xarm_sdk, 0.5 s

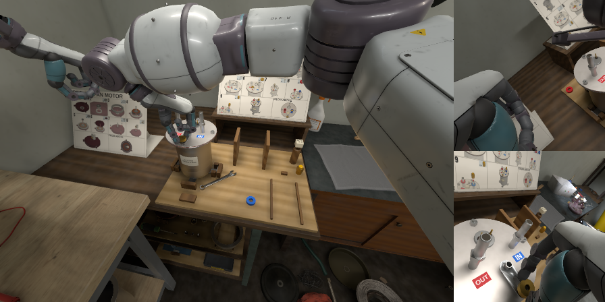R 652 246 259, 0 1 -100, 45 -89 -1, 4, tips 9 40 153, 36 73 155, 9 56 87. L 633 514 371, 0 0 -100, -98 19 0, 0, tips 24 -48 133, 28 -65 135, 9 -55 85. Base. Head 11 40. Camera 228 16 575, 76 14 -64, 19 -98 0
right.set_servo_cartesian([651.9, 245.8, 258.6, -179.6, -0.4, 26.8])
right.set_gripper_position(25)
right.move_thumb(8.6, 40.2, 153.5)
right.move_index(36.0, 72.5, 154.9)
right.move_middle(8.8, 55.7, 86.6)
left.set_servo_cartesian([632.8, 513.5, 370.8, -179.9, 0.2, -101.1])
left.set_gripper_position(0)
left.move_thumb(23.6, -48.0, 133.0)
left.move_index(28.3, -64.5, 135.1)
left.move_middle(8.7, -54.8, 84.8)
base.move(0.0, 0.0, 0.0)
head.move(10.8, 39.7)

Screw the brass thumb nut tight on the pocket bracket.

right.set_servo_cartesian([651.9, 245.9, 258.5, -179.6, -0.4, 26.8])
right.set_gripper_position(0)
right.move_thumb(24.4, 45.8, 151.3)
right.move_index(24.4, 68.6, 152.5)
right.move_middle(8.8, 55.7, 85.8)
left.set_servo_cartesian([632.8, 513.6, 370.8, -179.9, 0.2, -101.1])
left.move_thumb(25.0, -49.7, 132.6)
left.move_index(28.8, -63.5, 134.5)
left.move_middle(8.8, -54.7, 84.6)
